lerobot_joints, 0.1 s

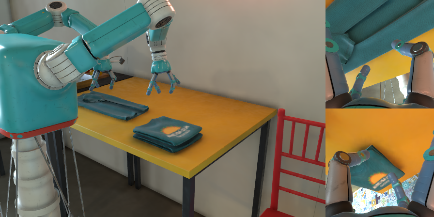R joints 120 61 -119 104 -70 71 -40, 466 -285 137, 1 -20 -98, 7 -98 20, 48, tips 0 -31 123, 96 0 108, 0 30 123, -96 0 109. L joints 111 31 -93 102 -73 70 17, 386 17 113, 1 0 -100, 32 -95 0, 56, tips 0 35 123, 95 0 110, 0 -35 123, -96 0 108. Torso joints 373. Base. Camera -440 -1147 534, 67 65 -36, 69 -72 -1
{"right_j1.pos": 119.8, "right_j2.pos": 60.6, "right_j3.pos": -119.2, "right_j4.pos": 104.2, "right_j5.pos": -70.4, "right_j6.pos": 71.1, "right_j7.pos": -40.2, "right_grip.pos": 38, "right_thumb_x.pos": 0.0, "right_thumb_y.pos": -30.5, "right_thumb_z.pos": 123.4, "right_index_x.pos": 96.3, "right_index_y.pos": 0.0, "right_index_z.pos": 108.5, "right_middle_x.pos": 0.0, "right_middle_y.pos": 30.5, "right_middle_z.pos": 123.4, "right_ring_x.pos": -95.9, "right_ring_y.pos": 0.0, "right_ring_z.pos": 108.6, "left_j1.pos": 110.6, "left_j2.pos": 31.3, "left_j3.pos": -93.3, "left_j4.pos": 102.4, "left_j5.pos": -72.8, "left_j6.pos": 70.5, "left_j7.pos": 17.2, "left_grip.pos": 45, "left_thumb_x.pos": 0.0, "left_thumb_y.pos": 34.7, "left_thumb_z.pos": 123.5, "left_index_x.pos": 94.6, "left_index_y.pos": 0.0, "left_index_z.pos": 110.1, "left_middle_x.pos": 0.0, "left_middle_y.pos": -34.8, "left_middle_z.pos": 123.5, "left_ring_x.pos": -96.5, "left_ring_y.pos": 0.0, "left_ring_z.pos": 108.3, "t1.pos": 372.9, "forward.pos": 0.0, "left.pos": 0.0, "turn_left.pos": 0.0}

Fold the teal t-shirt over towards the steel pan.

{"right_j1.pos": 120.2, "right_j2.pos": 67.0, "right_j3.pos": -118.7, "right_j4.pos": 105.2, "right_j5.pos": -69.5, "right_j6.pos": 71.8, "right_j7.pos": -45.5, "right_grip.pos": 38, "right_thumb_x.pos": 0.0, "right_thumb_y.pos": -31.3, "right_thumb_z.pos": 123.5, "right_index_x.pos": 96.4, "right_index_y.pos": 0.0, "right_index_z.pos": 108.7, "right_middle_x.pos": 0.0, "right_middle_y.pos": 31.2, "right_middle_z.pos": 123.0, "right_ring_x.pos": -95.3, "right_ring_y.pos": 0.0, "right_ring_z.pos": 109.4, "left_j1.pos": 109.9, "left_j2.pos": 27.4, "left_j3.pos": -92.8, "left_j4.pos": 96.9, "left_j5.pos": -72.7, "left_j6.pos": 71.3, "left_j7.pos": 13.3, "left_grip.pos": 45, "left_thumb_x.pos": 0.0, "left_thumb_y.pos": 34.8, "left_thumb_z.pos": 123.5, "left_index_x.pos": 97.0, "left_index_y.pos": 0.0, "left_index_z.pos": 107.7, "left_middle_x.pos": 0.0, "left_middle_y.pos": -34.9, "left_middle_z.pos": 123.4, "left_ring_x.pos": -95.7, "left_ring_y.pos": 0.0, "left_ring_z.pos": 108.5, "t1.pos": 372.9, "forward.pos": 0.0, "left.pos": 0.0, "turn_left.pos": 0.0}
